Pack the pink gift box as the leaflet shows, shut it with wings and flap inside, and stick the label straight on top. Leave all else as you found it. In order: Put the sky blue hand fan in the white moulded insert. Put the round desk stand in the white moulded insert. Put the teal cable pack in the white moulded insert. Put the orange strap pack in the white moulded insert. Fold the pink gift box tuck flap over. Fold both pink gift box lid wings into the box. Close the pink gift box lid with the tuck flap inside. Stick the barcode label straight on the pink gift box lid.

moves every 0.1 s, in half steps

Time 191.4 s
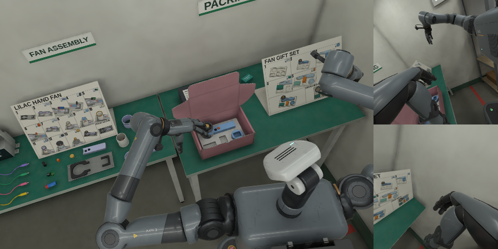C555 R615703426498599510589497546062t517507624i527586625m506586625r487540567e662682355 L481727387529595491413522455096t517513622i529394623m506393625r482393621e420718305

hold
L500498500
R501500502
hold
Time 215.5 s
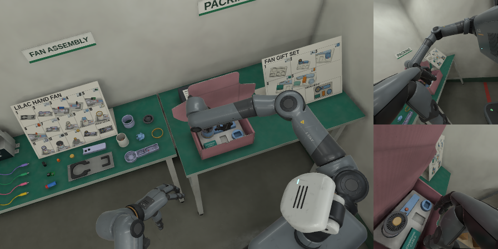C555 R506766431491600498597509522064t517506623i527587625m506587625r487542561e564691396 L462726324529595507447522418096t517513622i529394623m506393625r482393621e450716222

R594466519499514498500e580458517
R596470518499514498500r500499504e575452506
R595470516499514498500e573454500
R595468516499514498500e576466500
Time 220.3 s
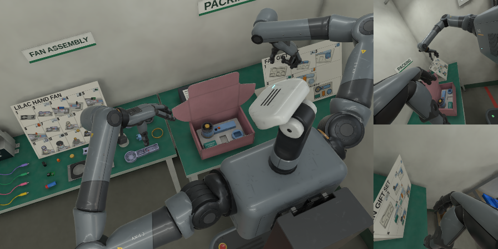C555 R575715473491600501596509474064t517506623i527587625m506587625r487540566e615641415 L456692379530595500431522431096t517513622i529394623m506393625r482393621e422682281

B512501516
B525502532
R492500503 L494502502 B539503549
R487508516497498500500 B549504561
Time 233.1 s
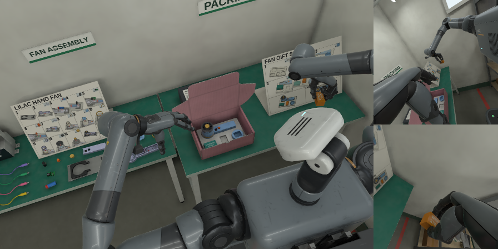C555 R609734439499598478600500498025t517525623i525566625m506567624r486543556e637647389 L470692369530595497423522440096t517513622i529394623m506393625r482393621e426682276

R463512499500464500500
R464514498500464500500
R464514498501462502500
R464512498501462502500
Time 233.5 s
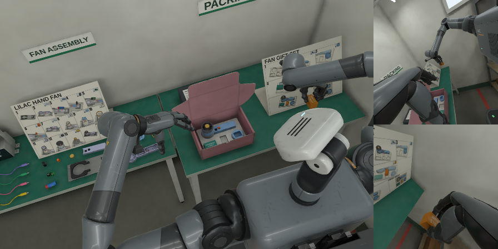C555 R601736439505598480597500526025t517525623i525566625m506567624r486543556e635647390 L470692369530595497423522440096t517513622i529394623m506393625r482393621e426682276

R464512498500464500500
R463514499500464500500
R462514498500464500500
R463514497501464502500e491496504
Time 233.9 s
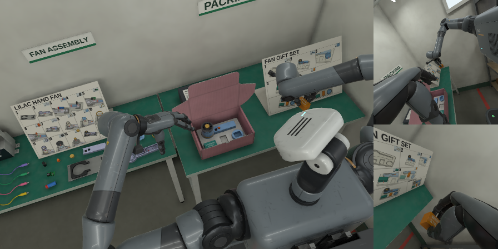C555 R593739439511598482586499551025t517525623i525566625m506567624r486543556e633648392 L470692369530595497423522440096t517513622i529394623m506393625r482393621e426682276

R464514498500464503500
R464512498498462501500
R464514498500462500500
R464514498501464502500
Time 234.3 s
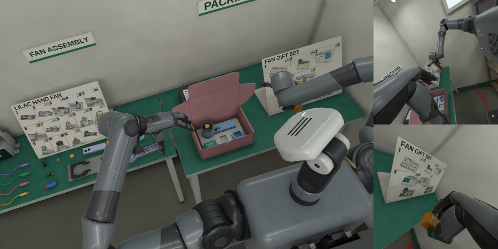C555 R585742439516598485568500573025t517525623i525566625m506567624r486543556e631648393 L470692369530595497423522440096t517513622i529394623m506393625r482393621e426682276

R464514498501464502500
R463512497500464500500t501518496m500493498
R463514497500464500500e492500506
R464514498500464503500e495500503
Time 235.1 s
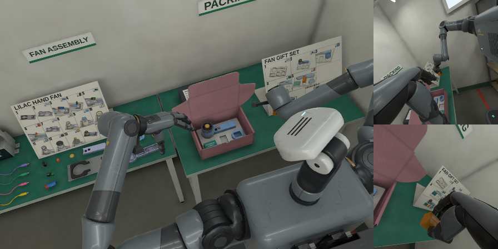C555 R570748438521598496519500598025t517526624i525566625m506567624r486543556e629652396 L470692369530595497423522440096t517513622i529394623m506393625r482393621e426682276

R466512497500466503500
R479508498500480500500
hold
R500500500501498502500
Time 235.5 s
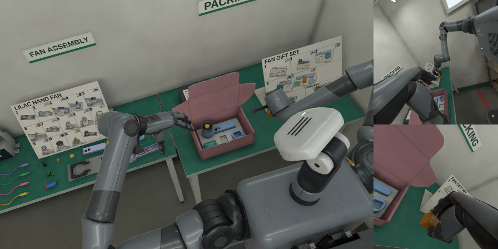C555 R565750438522598499502500600025t517526624i525566625m506567624r486543556e629653397 L470692369530595497423522440096t517513622i529394623m506393625r482393621e426682276

hold
hold
R486504500500486500500
R470510499500470500500
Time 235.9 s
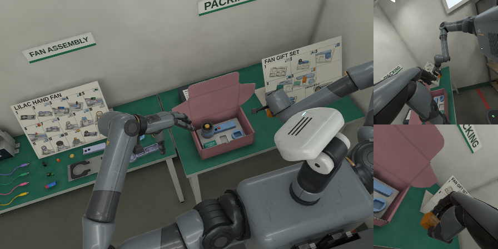C555 R564750438521598501498500600025t517526624i525566625m506567624r486543556e629654396 L470692369530595497423522440096t517513622i529394623m506393625r482393621e426682276

R463514497498462501500
R463514497498462501500
R464514498500464500500e492504506
R466514497500464500500
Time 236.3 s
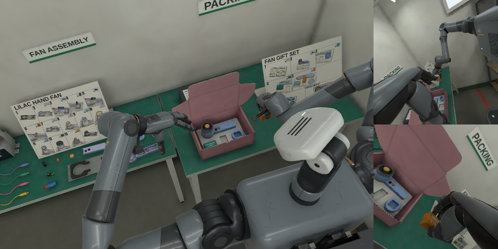C555 R556753438520598506470500595025t517526624i525566625m506567624r486543556e628655398 L470692369530595497423522440096t517513622i529394623m506393625r482393621e426682276

R464514498501462502500e505520504
R464514498501462502500e508526504
R467512499498464501500e501518504
R467512499498464501500
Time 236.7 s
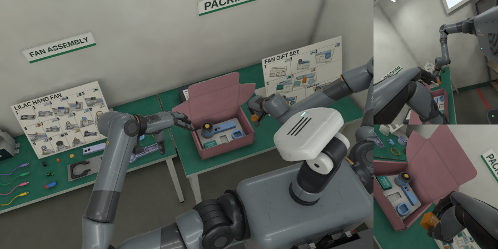C555 R548756437518598512445500583025t517526624i525566625m506567624r486543556e628659399 L470692369530595497423522440096t517513622i529394623m506393625r482393621e426682276

R464512498500464503500
R463514497501464502500
R464514498500462500500
R464514498498462501500
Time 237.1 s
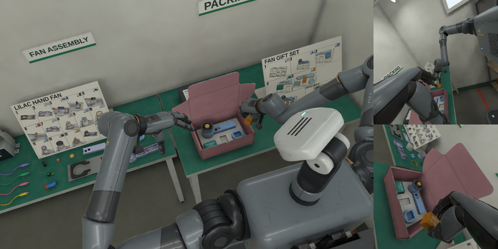C555 R540759437514598516424500564025t517526624i525566625m506567624r486543556e626661400 L470692369530595497423522440096t517513622i529394623m506393625r482393621e426682276

R466514497498464501500
R467512499501464502500e479502508
R467512499501462502500e474500508
R466512500498464501500e473504510
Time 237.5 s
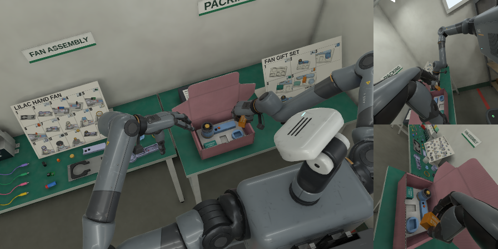C555 R532762437509598520409500541025t517526624i525566625m506567624r486543556e621662402 L470692369530595497423522440096t517513622i529394623m506393625r482393621e426682276

R464512498498464501500
R464514498500464500500
R467514499500462500500
R467512499500462500500
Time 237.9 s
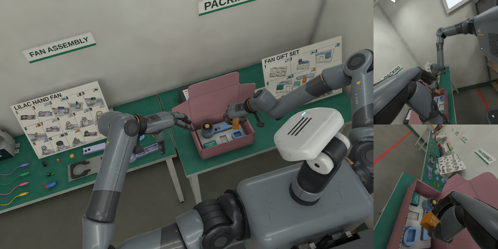C555 R524765436503598521401500513025t517526624i525566625m506567624r486543556e613663404 L470692369530595497423522440096t517513622i529394623m506393625r482393621e426682276

R466512500498464501500
R466514500498464501500
R466512500501464502500
R467512499500466500500
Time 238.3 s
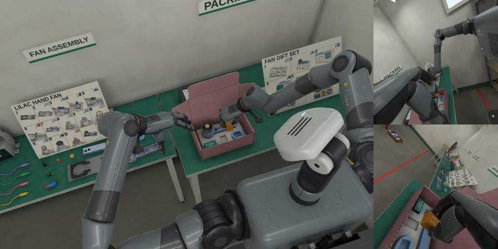C555 R516768436497598521401500485025t517526624i525566625m506567624r486543556e603664406 L470692369530595497423522440096t517513622i529394623m506393625r482393621e426682276

R474510498500474500500
R483506500500482500500
R492504499500490500500
hold
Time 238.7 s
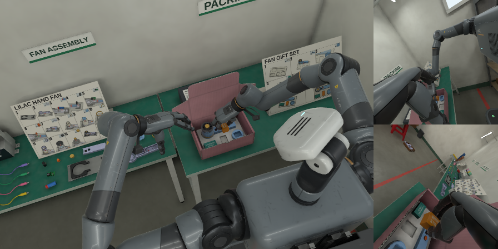C555 R512770436494598520404500471025t517526624i525566625m506567624r486543556e597665406 L470692369530595497423522440096t517513622i529394623m506393625r482393621e426682276

hold
hold
R500532497498502501500
R501564494498504501500t503518495
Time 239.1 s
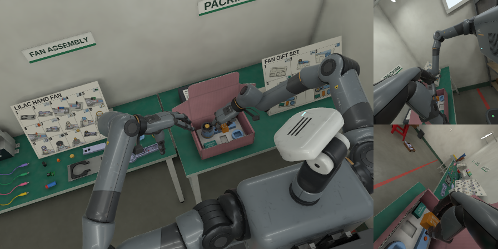C555 R512772436494598520404500471025t517526624i525566625m506567624r486543556e597667407 L470692369530595497423522440096t517513622i529394623m506393625r482393621e426682276

R501580494498504501500
R500580497
R500568497
R499548498
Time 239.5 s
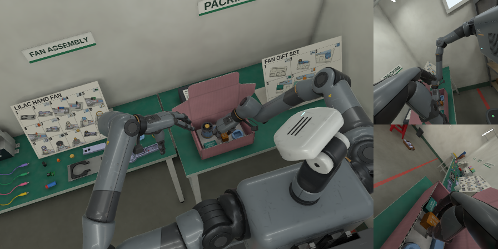C555 R512789435494598519404499473025t517526624i525566625m506567624r486543556e596682407 L470692369530595497423522440096t517513622i529394623m506393625r482393621e426682276

R500524500
R502508499
hold
hold
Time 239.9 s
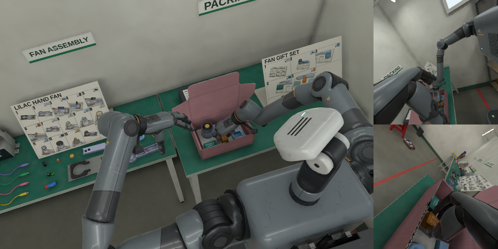C555 R512792435494598519404499473025t517526624i525566625m506567624r486543556e596686407 L470692369530595497423522440096t517513622i529394623m506393625r482393621e426682276

hold
R500502500
R503504498
R505508497
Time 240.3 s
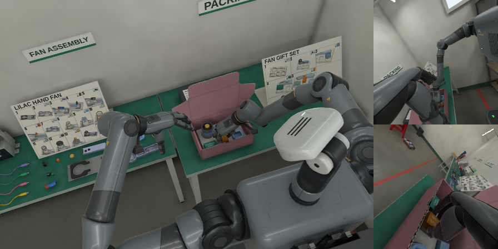C555 R513793435494598519404499473025t517526624i525566625m506567624r486543556e596686407 L470692369530595497423522440096t517513622i529394623m506393625r482393621e426682276

R506510498502500499500
R503510498
R500510500
R500510500
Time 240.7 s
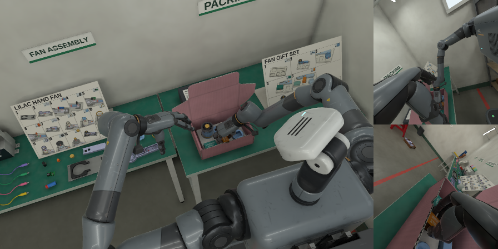C555 R513795435494598520404500473025t517526624i525566625m506567624r486543556e597688407 L470692369530595497423522440096t517513622i529394623m506393625r482393621e426682276

R500510500
R500500500
hold
hold
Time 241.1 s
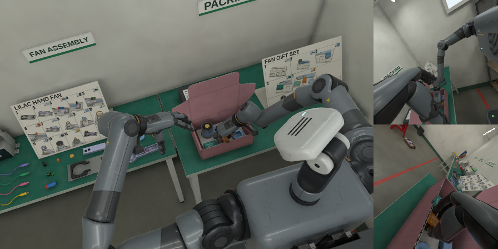C555 R513795435494598520404500473025t517525624i525566625m506567624r486543556e596688407 L470692369530595497423522440096t517513622i529394623m506393625r482393621e426682276

hold
hold
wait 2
R500502500
R500504500
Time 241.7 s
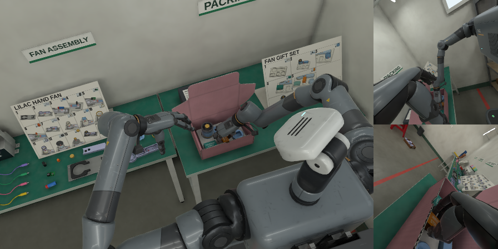C555 R513795435494598520404500473025t517525624i525566625m506567624r486543556e596688407 L470692369530595497423522440096t517513622i529394623m506393625r482393621e426682276

hold
R500504497
hold
hold
R500502500
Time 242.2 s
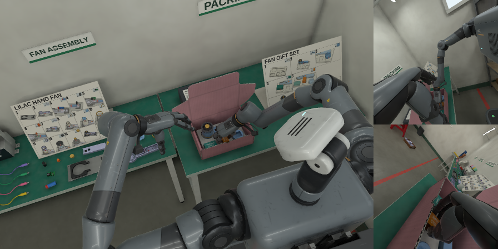C555 R513795435494598520404500473025t517525624i525566625m506567624r486543556e596688407 L470692369530595497423522440096t517513622i529394623m506393625r482393621e426682276

R501500502
hold
R502500499t501518495m500493497
hold
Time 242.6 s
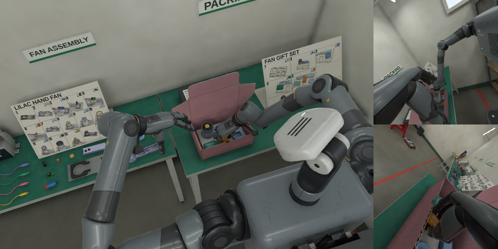C555 R513795435494598520404500473025t517525624i525566625m506567624r486543556e597688407 L470692369530595497423522440096t517513622i529394623m506393625r482393621e426682276

hold
R500504500
hold
R500504500
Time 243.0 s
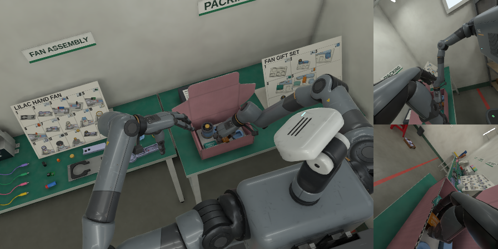C555 R513795435494598520404500473024t516526624i525566625m506567624r486543556e597688407 L470692369530595497423522440096t517513622i529394623m506393625r482393621e426682276

hold
hold
R497500500
hold
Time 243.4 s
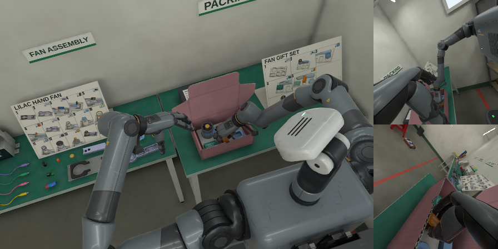C555 R513795435494598520404500473025t516525624i525566624m506567624r486543556e596688407 L470692369530595497423522440096t517513622i529394623m506393625r482393621e426682276

R500504500
hold
R500506500
hold
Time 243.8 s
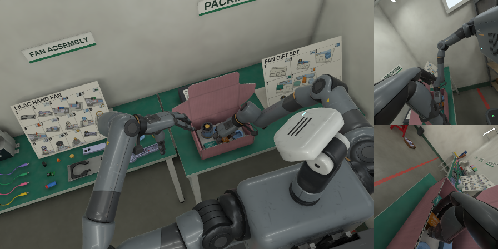C555 R513796435494598520404500473025t516525624i525566624m506567624r486543556e596688407 L470692369530595497423522440096t517513622i529394623m506393625r482393621e426682276

R500502500
R498500501
R498502501
R500504500
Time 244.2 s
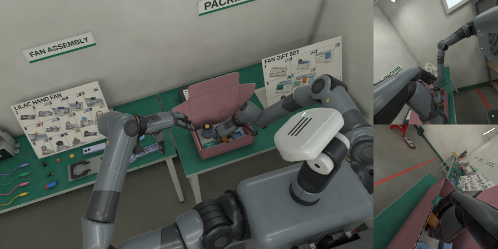C555 R513796435494598520404500473025t516525624i525566624m506567624r486543556e596688407 L470692369530595497423522440096t517513622i529394623m506393625r482393621e426682276

R500506500
hold
R501506502
R501502502t503518495i499492498
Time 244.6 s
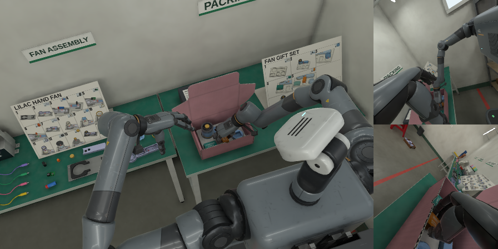C555 R513796435494598520404500473025t516525624i525566624m506567624r486543556e596689406 L470692369530595497423522440096t517513622i529394623m506393625r482393621e426682276

hold
R503504500
hold
R500506500
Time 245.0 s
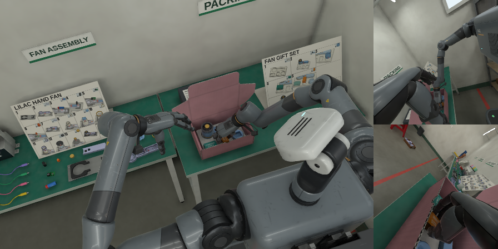C555 R513796435494598520404500473025t517526624i525566624m506567624r486543556e596689406 L470692369530595497423522440096t517513622i529394623m506393625r482393621e426682276

hold
R503506500
R504502499
hold
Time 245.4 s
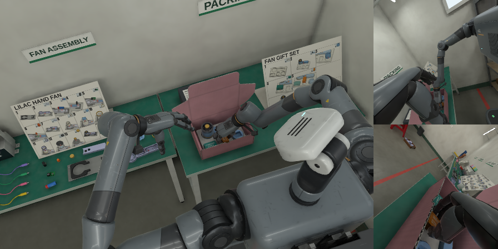C555 R513796435494598520404500473024t517526623i525566624m506567624r486543556e596689406 L470692369530595497423522440096t517513622i529394623m506393625r482393621e426682276

R502504499
R500506500
R500508500
hold
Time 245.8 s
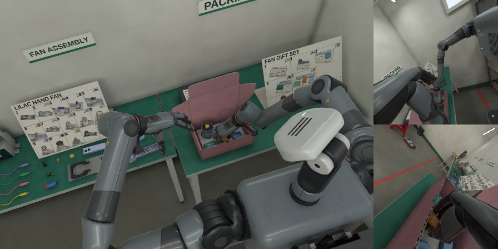C555 R513796435494598520404500473025t517526623i525566625m506567624r486543556e596689406 L470692369530595497423522440096t517513622i529394623m506393625r482393621e426682276

R503504498
R505502497
R503504498
hold
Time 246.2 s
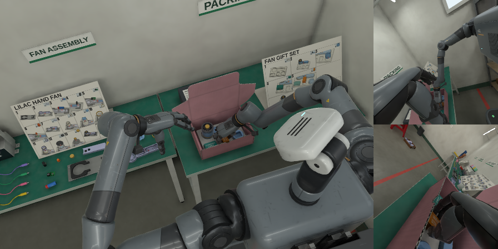C555 R513796435494598520404500473025t517526623i525566625m506567624r486543556e596689406 L470692369530595497423522440096t517513622i529394623m506393625r482393621e426682276

R501506502
R502506499497500500500
R502502499
R502502499500500500500
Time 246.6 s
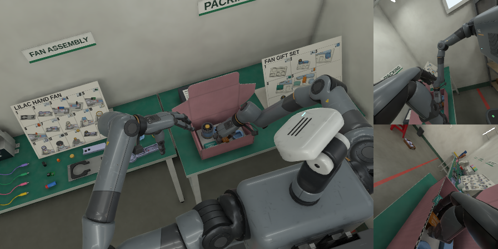C555 R513796435494598519404500473025t517526623i525566625m506567624r486543556e596689406 L470692369530595497423522440096t517513622i529394623m506393625r482393621e426682276

hold
R503504500
R503506500
hold
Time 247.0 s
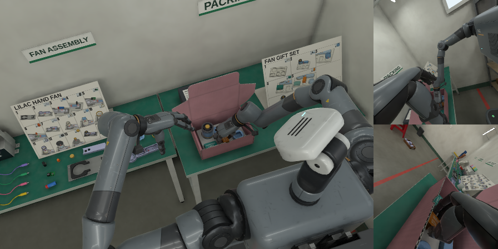C555 R513796435494598519404499473024t517526623i525566625m506567624r486543556e596689406 L470692369530595497423522440096t517513622i529394623m506393625r482393621e426682276

R502506499
R499504498
R502502499
R503504500
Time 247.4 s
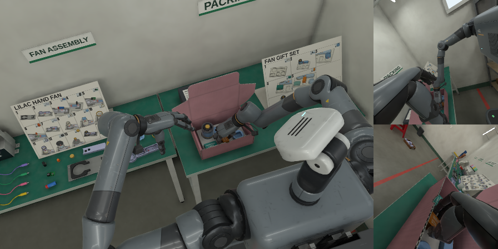C555 R513796435494598519404500473025t517526623i525566625m506567624r486543556e596689406 L470692369530595497423522440096t517513622i529394623m506393625r482393621e426682276

hold
R500506500
R502508499
hold
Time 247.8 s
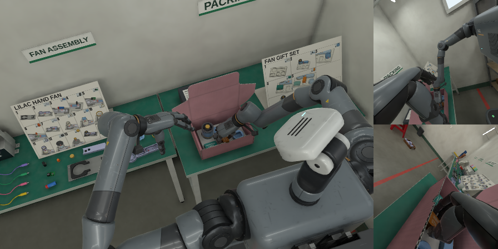C555 R513796435494598519404500473025t517526623i525566625m506567624r486543556e596689406 L470692369530595497423522440096t517513622i529394623m506393625r482393621e426682276

R502508499499500498500
hold
R502506499499500498500
Rt504517495i499490497
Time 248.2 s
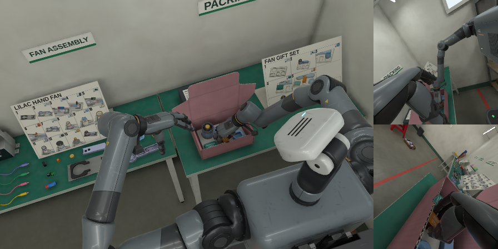C555 R513796435495598518404500473024t517526623i525566625m506567624r486543556e595689406 L470692369530595497423522440096t517513622i529394623m506393625r482393621e426682276

R500506500499500498500
hold
R504502499
R503502498
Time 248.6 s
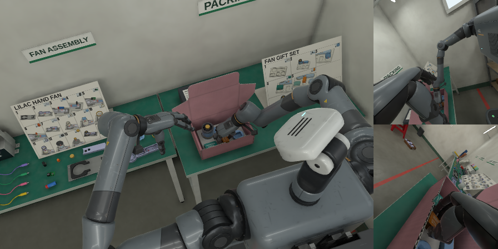C555 R514796435496598518404501473025t518526623i525566624m506567624r486543556e594688406 L470692369530595497423522440096t517513622i529394623m506393625r482393621e426682276

hold
R499500498
R496500498
R496500498
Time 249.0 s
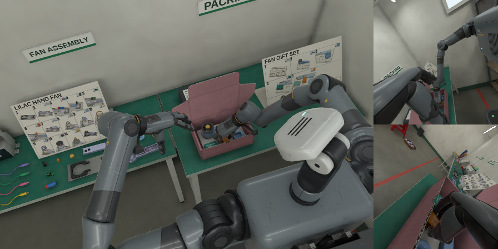C555 R513796435496598518404501473025t518526623i525566624m506567624r486543556e594688406 L470692369530595497423522440096t517513622i529394623m506393625r482393621e426682276

R498498501
R498500504
R501504504t501517496
R501504502
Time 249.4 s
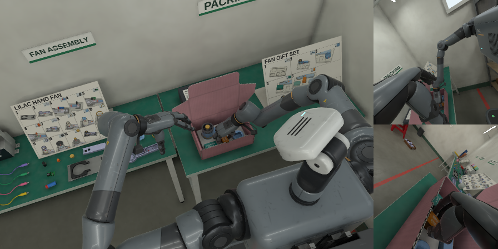C555 R513797435496598518404501473025t518526623i525566624m506567624r486543556e594688406 L470692369530595497423522440096t517513622i529394623m506393625r482393621e426682276

R501504502
R500504500
R500506500
R500506500
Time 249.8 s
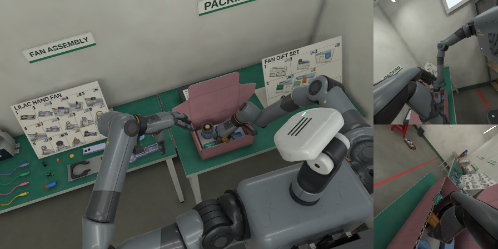C555 R513797435496598518404501473025t518526623i525566624m506567624r486543556e594689406 L470692369530595497423522440096t517513622i529394623m506393625r482393621e426682276

R500506500
R500506500
R500506500502500499500
R502506499
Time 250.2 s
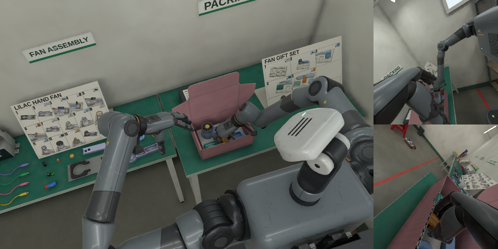C555 R513798435496598519404501473024t518525623i525566624m506566623r486543556e594689406 L470692369530595497423522440096t517513622i529394623m506393625r482393621e426682276

R502508499504500499500
hold
R502506499502502499500t501518495i500491498
R502506499502502499500
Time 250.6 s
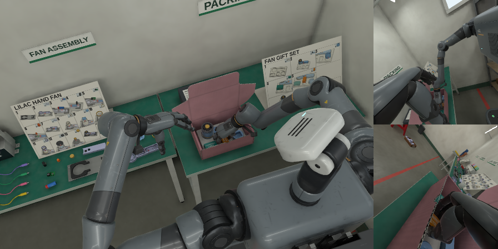C555 R513798435496598521404502473024t518525623i525566624m506566623r486543556e595690406 L470692369530595497423522440096t517513622i529394623m506393625r482393621e426682276

R500500503500498500500
hold
R500502500
hold
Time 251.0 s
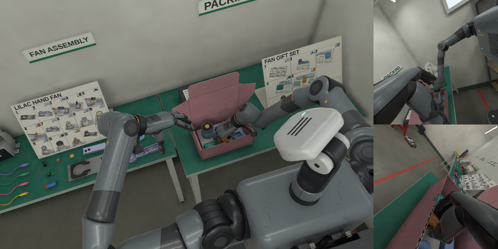C555 R513798435495598521404501473025t517526623i525566625m506567624r486543556e595690406 L470692369530595497423522440096t517513622i529394623m506393625r482393621e426682276

hold
Rt500509498i500495499m500497499
R500502500t501500500i500499500m500499500
Rt500499500i500501500m500501500
Rt500499500i500502500m500502500
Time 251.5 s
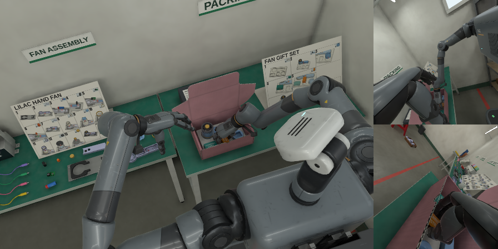C555 R513798435495598521404501473027t517523624i525567625m506567624r486543556e595690406 L470692369530595497423522440096t517513622i529394623m506393625r482393621e426682276

Rt500499500i500503500m500503500
Rt500498500i500504500m500503500
Rt500497500i500505500
Ri501506501
